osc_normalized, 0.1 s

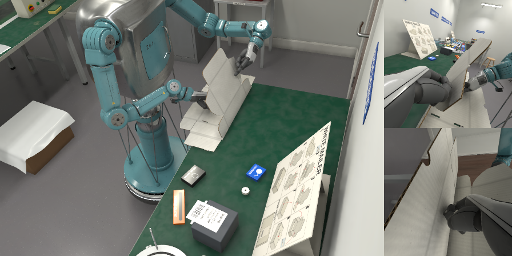R 407 -48 809, 65 -28 -70, 49 87 11, 0, tips 34 79 93, 20 106 124, 5 40 64. L 436 151 928, -66 -44 -61, -55 83 0, 0, tips 33 -79 93, 22 -102 125, 5 -40 64. Base. Camera 907 -1127 1880, -36 62 -69, 91 41 -10

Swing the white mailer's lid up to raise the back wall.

[0.000, 0.000, 0.000, 0.000, 0.000, 0.000, 1.00, 0.000, 0.000, 0.000, 0.000, 0.006, -0.003, 0.000, 0.000, 0.000, -0.016, -0.034, -0.049, 0.005, -0.014, -0.009, 1.00, 0.000, 0.000, 0.000, 0.000, 0.000, 0.000, 0.000, 0.000, 0.000, 0.000, 0.000, 0.000]
